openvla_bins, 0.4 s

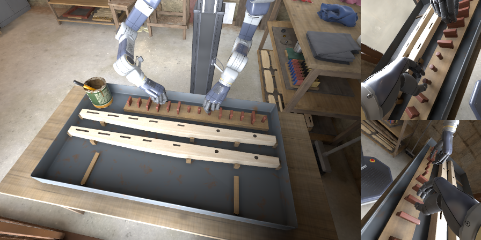R -110 -97 905, 1 60 80, 98 14 -12, 18, tips 15 31 125, 23 64 125, 6 63 125, -10 41 66, -22 39 59. L 145 -61 876, 1 59 80, 71 -57 41, 22, tips 15 -28 125, 24 -65 125, 6 -66 125, -10 -40 66, -21 -39 60. Base. Camera 744, -1 -59 -80

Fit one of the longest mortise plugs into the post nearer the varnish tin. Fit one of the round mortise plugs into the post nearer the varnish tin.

128 136 138 128 128 128 12 128 131 128 128 124 128 128 125 128 128 128 128 128 128 128 128 135 138 128 128 128 30 128 125 128 128 130 128 128 130 128 128 128 128 128 128 128 128 128 128
